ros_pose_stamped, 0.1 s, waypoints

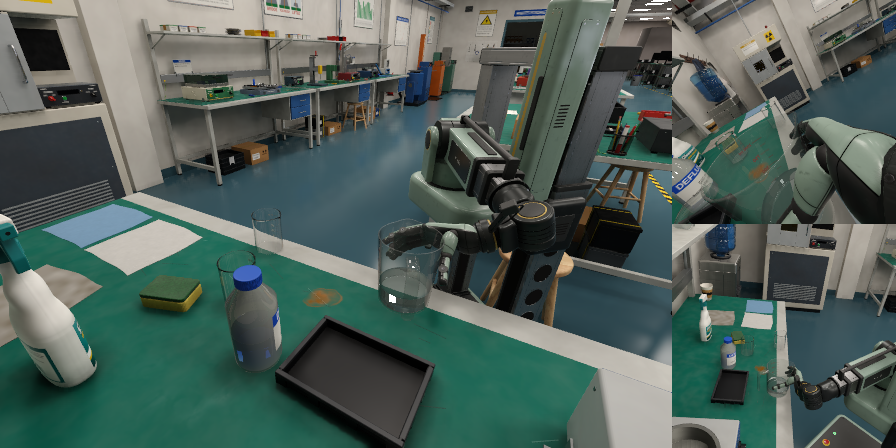R 378 374 883, 85 24 -47, 27 -96 0, 96, tips 15 -32 111, 21 121 115, 4 103 126, -12 104 122. Camera 651 840 1242, -23 -85 -47, -97 26 1
pose: {position: {x: 0.3783, y: 0.3744, z: 0.8828}, orientation: {x: -0.849, y: -0.116, z: -0.511, w: 0.069}}
gripper: {position: 0.0960}
thumb: {thumb_x: 0.0148, thumb_y: -0.0321, thumb_z: 0.1111}
index: {index_x: 0.0208, index_y: 0.1209, index_z: 0.1146}
middle: {middle_x: 0.0041, middle_y: 0.1029, middle_z: 0.1255}
ring: {ring_x: -0.0122, ring_y: 0.1037, ring_z: 0.1218}

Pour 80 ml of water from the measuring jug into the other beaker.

pose: {position: {x: 0.3786, y: 0.3742, z: 0.8831}, orientation: {x: -0.849, y: -0.116, z: -0.511, w: 0.069}}
thumb: {thumb_x: 0.0153, thumb_y: -0.0116, thumb_z: 0.1211}
index: {index_x: 0.0208, index_y: 0.1084, index_z: 0.1201}
middle: {middle_x: 0.0041, middle_y: 0.0959, middle_z: 0.1260}
ring: {ring_x: -0.0122, ring_y: 0.1070, ring_z: 0.1218}
